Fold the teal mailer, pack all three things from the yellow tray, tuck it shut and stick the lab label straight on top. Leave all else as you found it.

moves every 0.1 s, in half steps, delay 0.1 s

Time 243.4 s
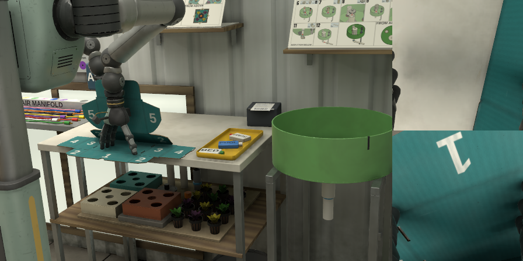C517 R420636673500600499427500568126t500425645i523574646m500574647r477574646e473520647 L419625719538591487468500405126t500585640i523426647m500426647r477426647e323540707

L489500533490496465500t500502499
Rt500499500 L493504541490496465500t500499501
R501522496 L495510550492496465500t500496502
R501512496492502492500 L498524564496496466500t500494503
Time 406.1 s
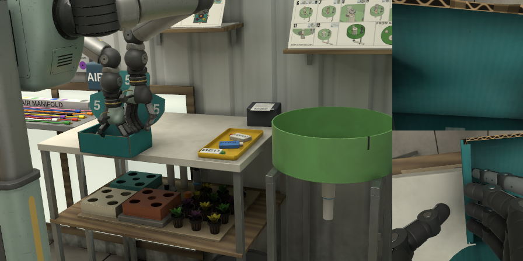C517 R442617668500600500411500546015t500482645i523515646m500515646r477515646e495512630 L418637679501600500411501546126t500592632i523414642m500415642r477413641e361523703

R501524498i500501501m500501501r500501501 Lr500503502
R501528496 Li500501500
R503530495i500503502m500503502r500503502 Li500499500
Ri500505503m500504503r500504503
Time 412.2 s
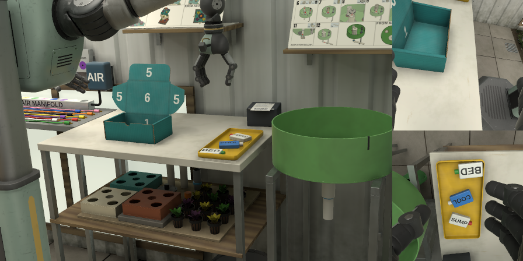C517 R507576641500600500407500538060t500461645i523538647m500538647r477538647e515491569 L372590724576547455456486411126t500577644i523426647m500425646r477426647e276526693

hold
hold
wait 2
R499498494 L501500496
hold
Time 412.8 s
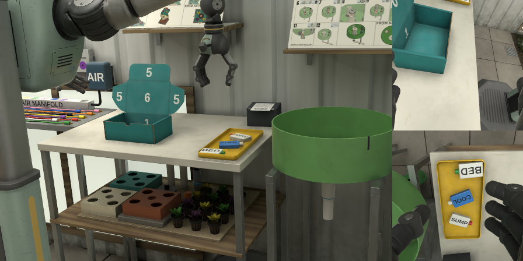C517 R507576641500600500407500538060t500461645i523538647m500538647r477538647e515491569 L373590724576547455456486411126t500577644i523426647m500425646r477426646e276526693

hold
hold
B503501500
B512502500
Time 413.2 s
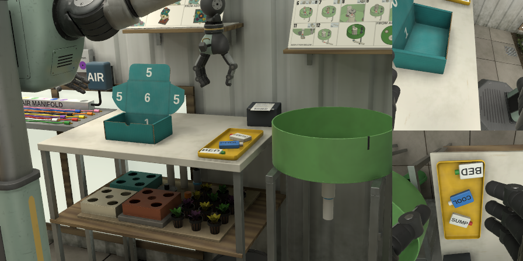C517 R507576640500600500407500538060t500461645i523538647m500538647r477538647e515491568 L373590724576547455456486411126t500577644i523426647m500425646r477426647e276526693

B525505501
B535507501
B538507501
B534506500
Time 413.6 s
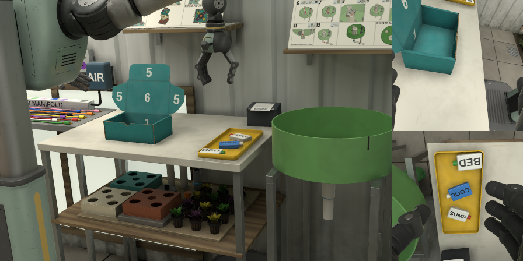C517 R509576649500600501407500538060t500461645i523538647m500538647r477538647e518491578 L375589732576547455456486411126t500577644i523426647m500425646r477426647e278527702

B523504500
hold
hold
hold
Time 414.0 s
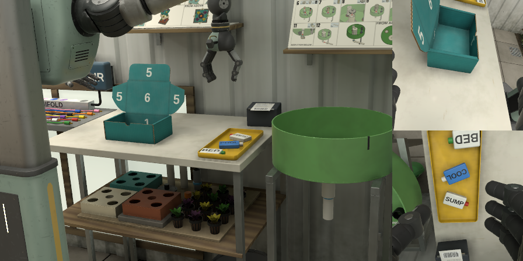C517 R512576661500600500407500538060t500461645i523538647m500538647r477538647e521492587 L378591744576547455456485411126t500577644i523426647m500425646r477426647e280526712

hold
hold
hold
hold
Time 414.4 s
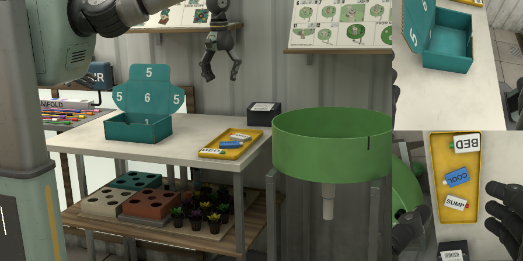C517 R512576659500600501407500538060t500461645i523538647m500538647r477538647e520491588 L378590742576547455456486411126t500577644i523426647m500425646r477426647e281526712

hold
hold
hold
R500506502500512500500t500502500i500498500m500498500r500498500
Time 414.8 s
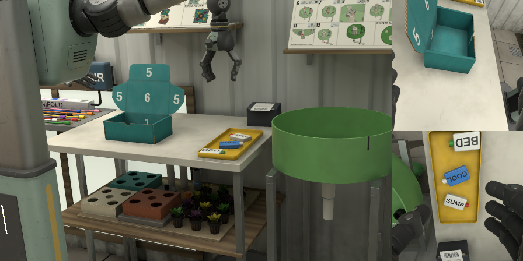C517 R512576659500600501407500538060t500461645i523538647m500538647r477538647e520491587 L378590742576547455456486411126t500577644i523426647m500425646r477426647e281526712

R502516508500528500500i500499500m500499500r500499500
R502532510500546500500t500508499i500496499m500496499r500496499
R503544512500564500500t500502500i500498500m500497500r500498500
R503558512500572500500t500506500i500497500m500497500r500497500
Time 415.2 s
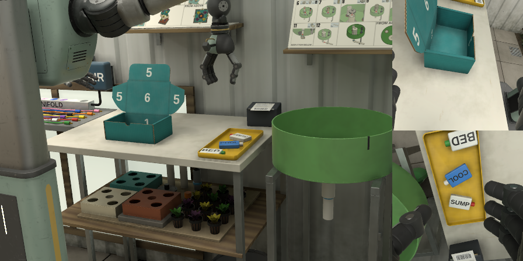C517 R512580661500600500417500555056t500463645i523536646m500537646r477537647e521493589 L378590743576547455456486411126t500577644i523426647m500425646r477426647e281526712

R503568512500574500500t500498500i500500501m500499500r500499500e503520532
R503580512500574498500e504524534
R502590510501574498500t500497500e504532534
R502592510502568500500e505542530
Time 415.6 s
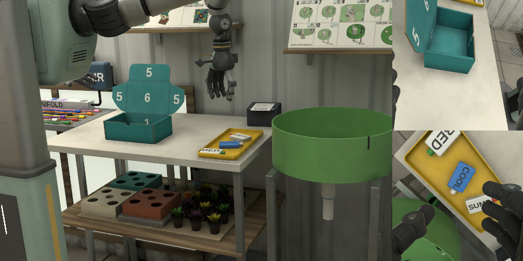C517 R513597664500600499465501594052t500464645i523535647m500534646r477534646e522500597 L378590742576547455456486411126t500577644i523426647m500425646r477426647e281526712

R502588508502560500500m500501500e506554525
R501570504502544500500r500501500
R500546500502528500500
R500520500502514500500
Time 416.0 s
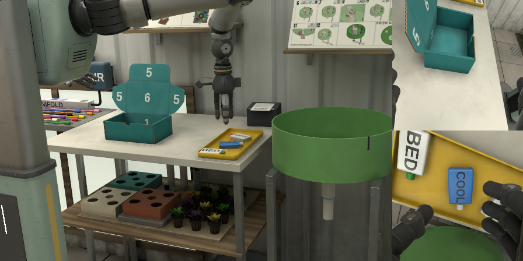C517 R514613666500600500501500600053t500464645i523535647m500535646r477534646e523507601 L378590743576547455456486411126t500577644i523426647m500425646r477426647e281526712

R498504499
hold
hold
hold
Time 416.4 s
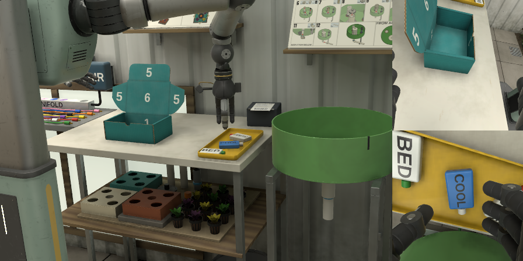C517 R514616666500600500507500600054t500464645i523535647m500535646r477535646e523509602 L378590742576547455456486411126t500577644i523426647m500425646r477426646e281526712

hold
hold
R500498500
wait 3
R501510498
